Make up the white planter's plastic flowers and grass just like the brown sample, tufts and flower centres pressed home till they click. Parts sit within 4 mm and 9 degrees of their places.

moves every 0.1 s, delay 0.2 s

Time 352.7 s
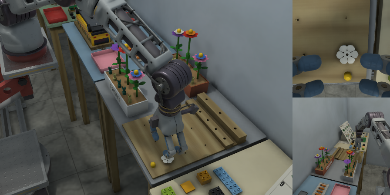C540 R517667391500600501541501409045t518469630i518531630m482530630r482469630e452567448

hold
hold
R500507500t500503500i500499500m500499500r500501500
R500515500t500506500i500495500m500495500r500505500
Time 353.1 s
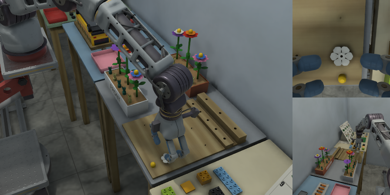C540 R517668391500600500542500409045t518469630i518531630m482530630r482469630e452568448

R500522499500501500500
R499523499t500504500i500495500r500505500
R499520500t500499500i500498500r500502500
R500514500t500505498i500489496m500489496r500511496
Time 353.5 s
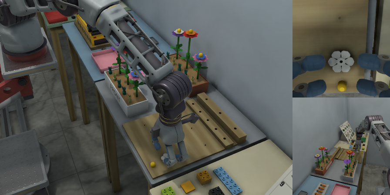C540 R517676390500600500541500409035t518475630i518526630m482526630r482474630e453572446

R500508500t500500501i500499500m500498500r500502500
Rt500502500i500496499m500496499r500504499
Rt500499501i500504502m500504502r500496502
hold
